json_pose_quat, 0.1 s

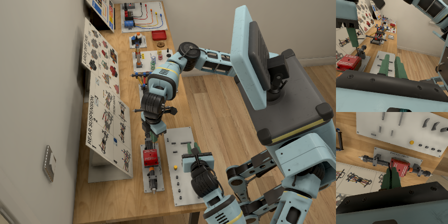R 564 -28 154, 1 0 -100, -48 88 -1, 2. L 419 57 188, 1 -96 -28, -100 -1 -1, 16. Base. Camera 603 755 1147, -8 -68 -73, -99 12 0
{"right": {"position": [0.564, -0.028, 0.154], "rotation": [0.002, -0.248, 0.969, -0.003], "gripper": 0.002}, "left": {"position": [0.419, 0.057, 0.188], "rotation": [0.420, 0.567, -0.564, 0.429], "gripper": 0.016}, "base": [0.000, 0.000, 0.000]}

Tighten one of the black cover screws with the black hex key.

{"right": {"position": [0.563, -0.027, 0.154], "rotation": [0.000, -0.472, 0.882, -0.002], "gripper": 0.000}}
